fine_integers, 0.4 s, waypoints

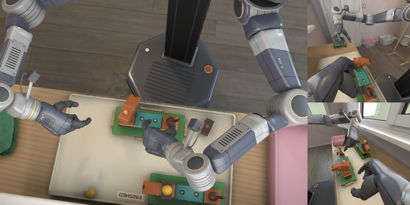R 502 -176 192, -52 29 -81, 49 87 0, 31, tips 15 15 125, 15 78 126, 7 44 74, -10 40 66, -21 39 60. L 456 59 190, -58 -9 -81, -16 99 0, 31, tips 15 -15 124, 15 -78 126, 6 -43 74, -10 -40 66, -21 -39 60. Base. Camera 645 103 1053, -27 -9 -96, -33 94 0
50209,-17597,19173,-6384,-24401,-2059,3076,1548,1496,12452,1543,7773,12585,653,4371,7383,-973,4016,6599,-2104,3945,5988,45571,5884,18978,2028,-25096,624,3064,1464,-1519,12418,1510,-7843,12562,578,-4323,7397,-984,-4015,6597,-2116,-3876,5978,0,0,0

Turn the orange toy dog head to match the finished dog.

50408,-18303,19170,-6508,-24371,-2088,3155,1551,1506,12454,1611,7873,12583,654,4372,7395,-977,4013,6554,-2079,3948,6005,46867,-5799,18652,-724,-25302,-246,3094,1478,-1492,12419,1509,-7862,12564,575,-4325,7408,-988,-4016,6566,-2088,-3869,5985,-5,2,-2
